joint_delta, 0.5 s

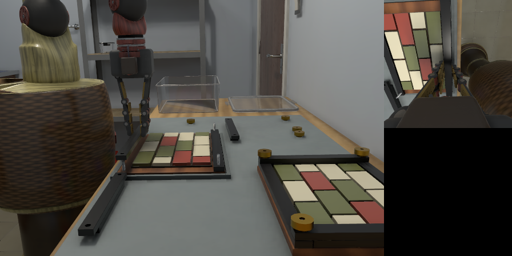R joints 57 -1 41 117 0 23 51, 235 -317 74, 0 -1 -100, -95 31 0, 20. Torso joints 255. Camera 140 -1132 268, 26 93 -24, 96 -28 -3

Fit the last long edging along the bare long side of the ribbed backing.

R501516512493499479500492
